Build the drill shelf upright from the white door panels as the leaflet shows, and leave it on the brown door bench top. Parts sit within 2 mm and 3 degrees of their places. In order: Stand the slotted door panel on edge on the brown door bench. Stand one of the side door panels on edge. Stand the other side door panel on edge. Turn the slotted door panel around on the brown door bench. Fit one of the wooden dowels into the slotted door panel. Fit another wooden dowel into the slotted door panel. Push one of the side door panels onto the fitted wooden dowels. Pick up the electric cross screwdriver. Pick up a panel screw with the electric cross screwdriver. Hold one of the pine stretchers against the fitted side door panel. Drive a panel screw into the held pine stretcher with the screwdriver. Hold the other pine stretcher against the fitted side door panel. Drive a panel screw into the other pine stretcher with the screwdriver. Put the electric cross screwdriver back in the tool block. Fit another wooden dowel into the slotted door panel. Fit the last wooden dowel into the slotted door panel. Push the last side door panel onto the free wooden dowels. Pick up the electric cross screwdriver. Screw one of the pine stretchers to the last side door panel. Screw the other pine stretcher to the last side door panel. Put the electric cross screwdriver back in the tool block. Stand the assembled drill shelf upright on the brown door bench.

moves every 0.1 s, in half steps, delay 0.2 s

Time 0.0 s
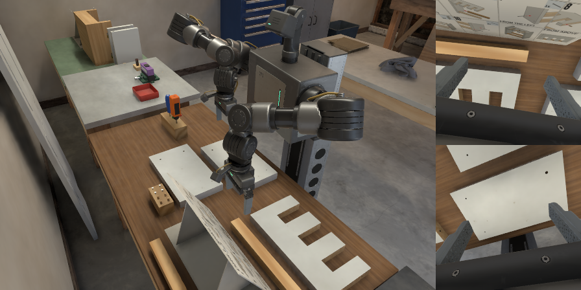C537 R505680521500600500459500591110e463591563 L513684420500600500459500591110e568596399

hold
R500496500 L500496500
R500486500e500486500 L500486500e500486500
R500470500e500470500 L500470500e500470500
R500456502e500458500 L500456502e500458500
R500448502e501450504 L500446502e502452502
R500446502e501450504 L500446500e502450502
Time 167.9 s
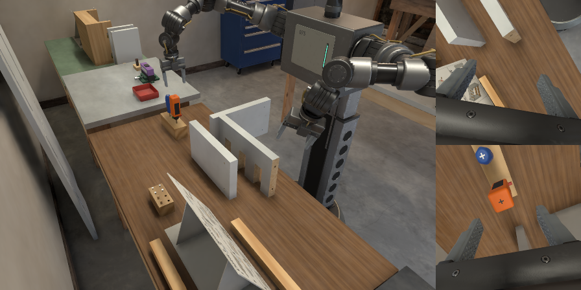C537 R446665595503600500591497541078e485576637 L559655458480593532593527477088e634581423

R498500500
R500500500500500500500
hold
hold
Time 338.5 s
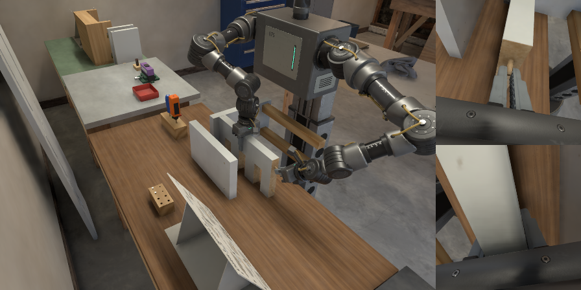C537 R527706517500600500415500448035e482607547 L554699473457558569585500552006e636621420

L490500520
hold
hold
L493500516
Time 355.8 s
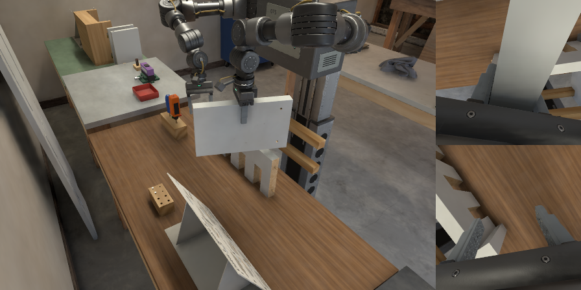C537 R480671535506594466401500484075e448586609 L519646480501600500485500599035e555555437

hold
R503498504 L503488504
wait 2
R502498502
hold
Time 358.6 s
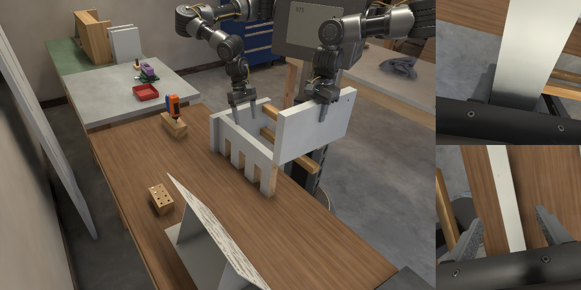C537 R527671517518594471415500447075e468586572 L584646481501600501447500585035e634555454

L500506502e496502501
L505526503e490514500
L506558501e485540495
L506586499e486564488
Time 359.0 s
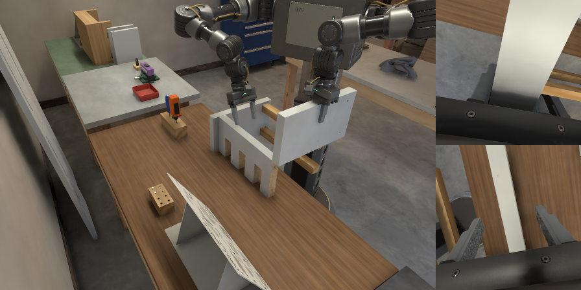C537 R526671517518594471415500447075e468586572 L584646481501600501447500585035e634556454

L506610497e482580489
L506618497e484584491
Re500500498 L508616499e483594495
L508600500e487582498
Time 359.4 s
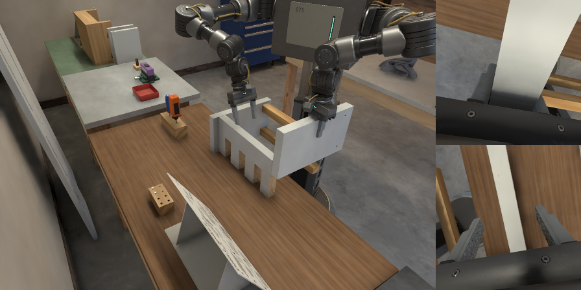C537 R527671517518594471415500447075e468586572 L585665480500600500447500585035e631568452

L507572503e494554501
L504544501e494536503
L500516502e496518503
Le498498500
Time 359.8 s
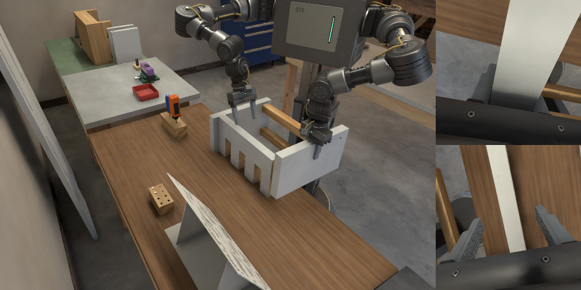C537 R527671517518594471415500447075e468586572 L586688479501600501447500585035e629585452

hold
hold
hold
hold
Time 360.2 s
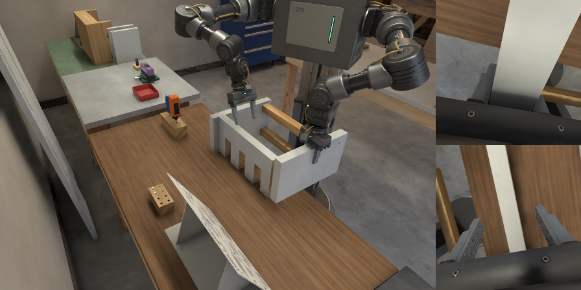C537 R526671517518594471415500447075e468586572 L586691479501600501447500585035e628588452

R500508502505500503500
R502522502512500508500
R504540501521500514500
R504556501528502519500 L502490502
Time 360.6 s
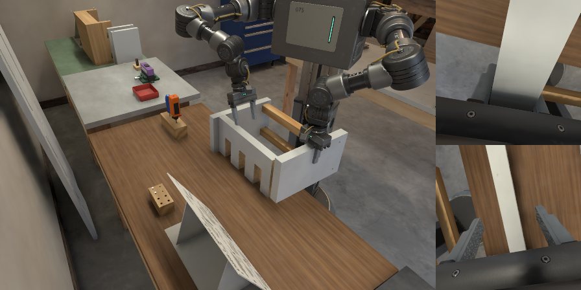C537 R526672517517595473415500447075e468586571 L586691479501600501447500585035e628587452

R504572501530502519500
R505586503528500517500
R501590504521500514500e557550448
R501586504512500510500e546550465
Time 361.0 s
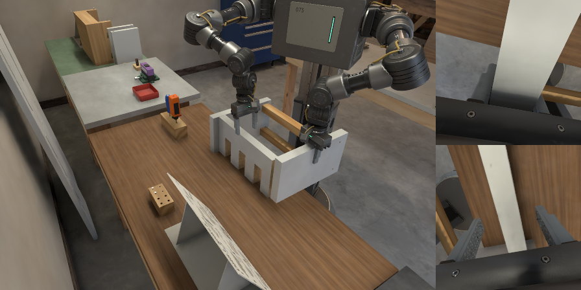C537 R527682516507599489415500448075e478589558 L586691479501600501447500585035e628587452

R499574504
R501558504500500502500
R500536502
R500520502
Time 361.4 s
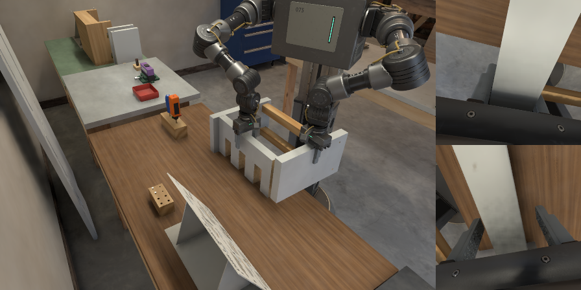C537 R527701517500600500415500448075e487599550 L586691479501600501447500585035e628587452

R500508502
hold
hold
R500498502
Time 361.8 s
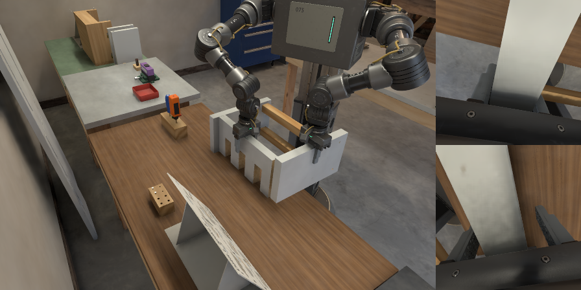C537 R527705517500600500415500448075e488603551 L586691479501600501447500585035e628587452

hold
R500498502500500500460
R500498502500500500460
R500498502500500500460
R500498502500500500460
R500500502500500500460
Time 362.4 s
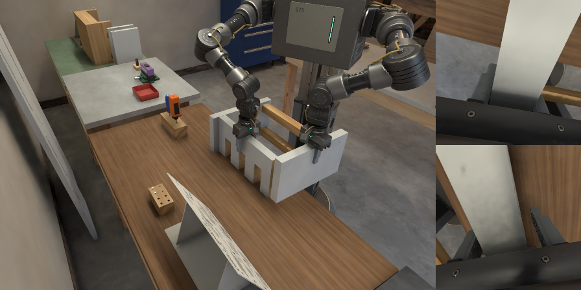C537 R527705517500600500415500448055e488603551 L586691479501600501447500585035e628587452

R500500502498500500465
hold
hold
hold
hold
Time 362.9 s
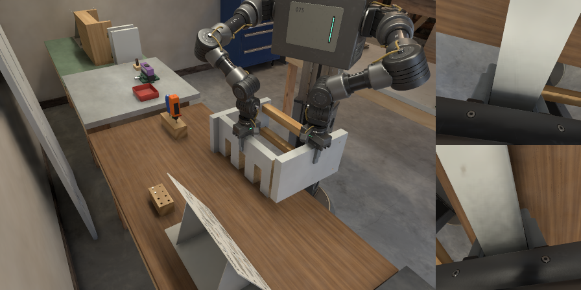C537 R527705517500600500415500448035e488603551 L586691479501600501447500585035e628587452

L499496504
L497506505
L498520509
L496530511498502500500
L496534511
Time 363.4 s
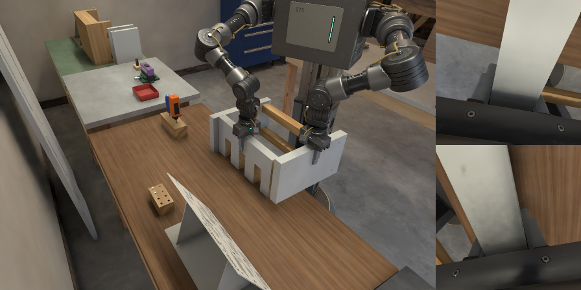C537 R527705517500600500415500448035e488603551 L586693480501600501447500585035e628589452

L494532511
L496526511
L496518511
L497508507
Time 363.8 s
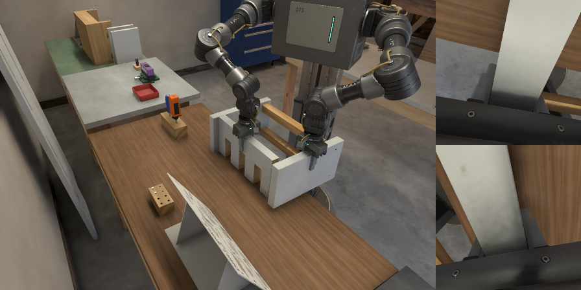C537 R527705517500600500415500448035e488603551 L585702481501600500448500585035e626596454

L497502507
L499498504
L499498504
hold
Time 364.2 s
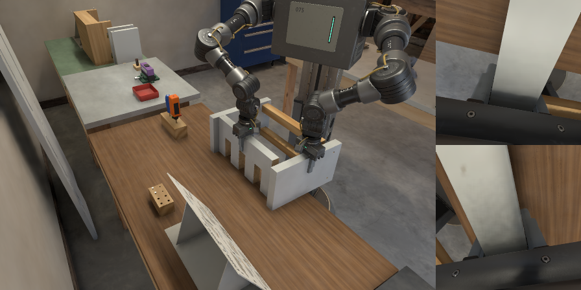C537 R527705517500600500415500448035e488603551 L584705482501600500448500585035e624599455

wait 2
L501498504
hold
L499498506
L498498509
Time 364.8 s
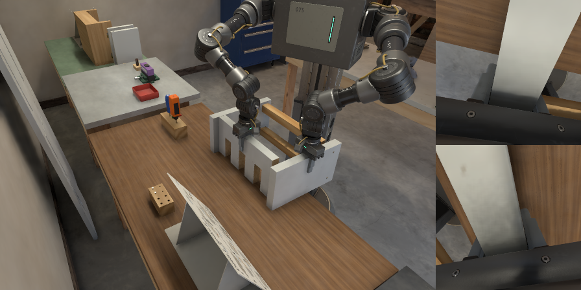C537 R527705517500600500415500448035e488603551 L584705483501600500448501585035e624600455

R500500502500500500500 L496498511
L496498511
L496498509
L496498509
